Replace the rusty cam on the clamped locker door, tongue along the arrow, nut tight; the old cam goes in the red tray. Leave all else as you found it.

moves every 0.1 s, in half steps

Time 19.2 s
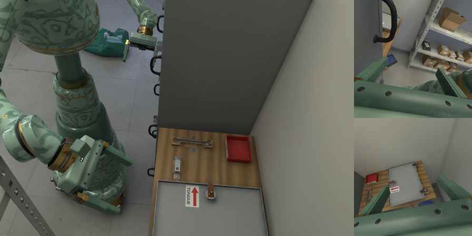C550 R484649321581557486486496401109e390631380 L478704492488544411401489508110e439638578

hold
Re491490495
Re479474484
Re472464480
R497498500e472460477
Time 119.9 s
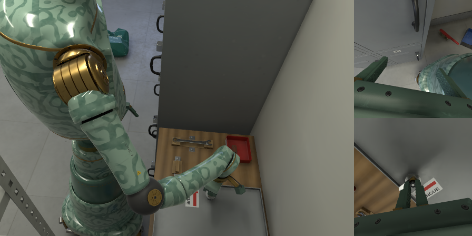C550 R554742365500600500439500420011e496670327 L469802486558581493459521411110e403694487

R500498500498616501500
R500498500498616501500
R500498500500616500500
R500498500500614500500
R500498500500614500500
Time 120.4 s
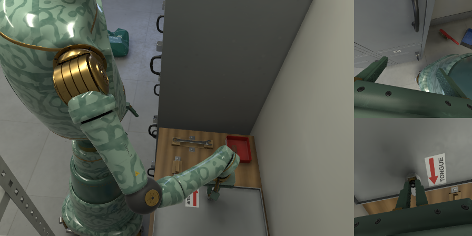C550 R554743365500600500401500517011e494672328 L469802486558581493459521411110e403694487

R500498500501614502500e492514509
R500498500501614502500
R500498500500616500500
R500498500498616501500
R500498500500616500500
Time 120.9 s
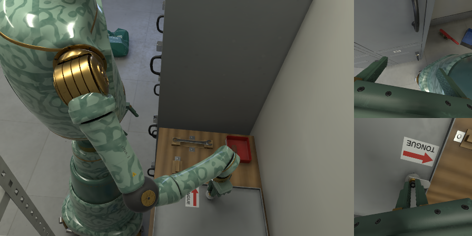C550 R554743365500600500470500595011e492675330 L469802486558581493459521411110e403694488

R501498502500614500500
R501498502500614500500
R501498502500614500500e490516516
R501498502500614500500
R501498502500616500500
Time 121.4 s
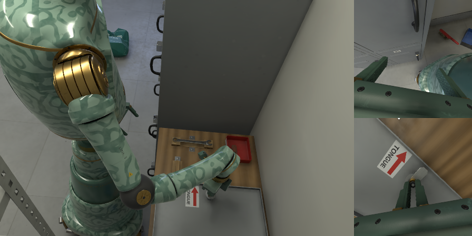C550 R554743365500600500571500571011e490679334 L469802486558581493459521411110e403694488

R501498502500616500500
R501498502500606500500
R503496500500566500500
R503496500500524500500
hold
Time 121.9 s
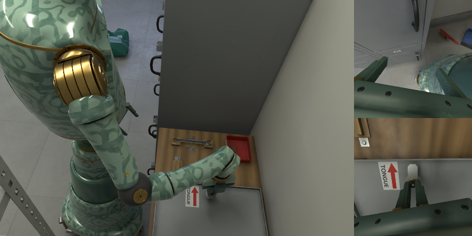C550 R554743365500600500599500516011e488681337 L469802486558581493459521411110e403694488

hold
R503496500500498500510
R503496500500498500508
R501498502
hold
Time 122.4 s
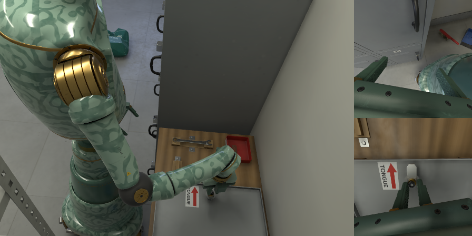C550 R555742365500600500599500516019e489681337 L469802486558581493459521411110e403694488

R498500501500492500500
R498500501500452500500
R500500500500408500500
R500500500502388499500
R499500498502386499500
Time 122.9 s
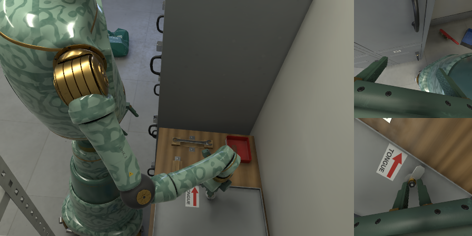C550 R555743365500600500566500575019e490679334 L469802486558581493459521411110e403694488

R497500500500386500500
R498498501500386500500
R500498500500386500500e506492492
R500500500500384500500
R500500500500384500500
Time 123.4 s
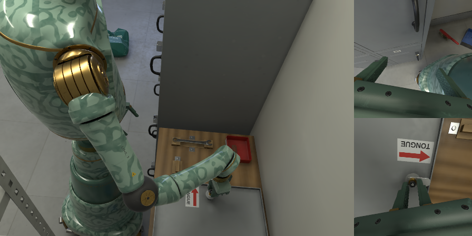C550 R555743365500600500475500597019e492676331 L469802486558581493459521411110e403694488

R499500498500386500500
R499500498500386500500
R500500500500384500500
R500498500500386500500
R500498500501384502500
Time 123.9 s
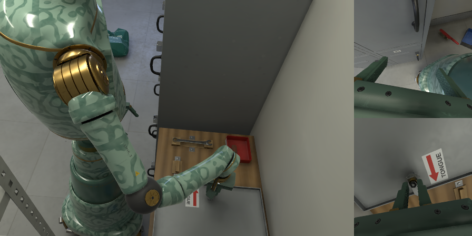C550 R555742365500600500401500511019e494672328 L469802486558581493459521411110e403694488

R500500500501384502500
R499500498502386499500e502496496
R498498501502386499500
R498498501500386500500
R500500500500384500500
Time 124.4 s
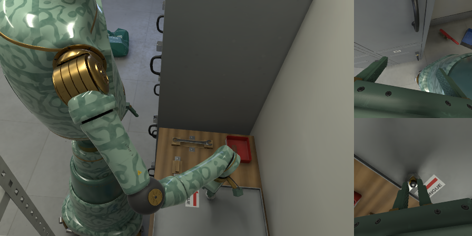C550 R554742365500600500444500417019e496670327 L469802486558581493459521411110e403694488

R500500500502386499500
R500498500502386499500
R499498498500386500500
R500500500500386500500
R500500500502394499480
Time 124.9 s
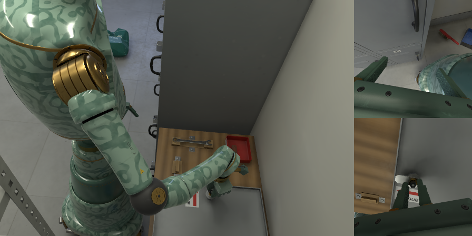C550 R555743365500600500547500412019e498668326 L469802486558581493459521411110e403694488

R500500500502434499500
R500500500500476500500
hold
R500500500500508500500
R500500500500550500500e494508502
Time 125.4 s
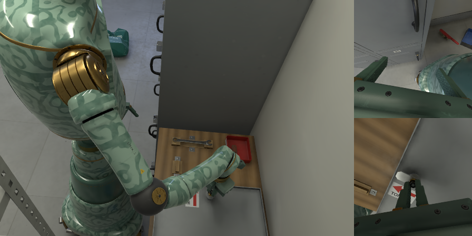C550 R554743365500600500558500418011e498667325 L469802486558581493459521411110e403694488

R500500500500592500500
R500500500500610500500
R500500500500614500500
R500500500500616500500
R500500500500614500500
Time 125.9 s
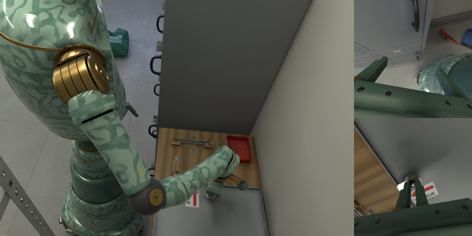C550 R554743365500600500458500409011e496669326 L469802486558581493459521411110e403694488

R500500500501614502500
R500498500501616502500e492512509
R500498500500616500500
R500498500498616501500
R500498500498616501500
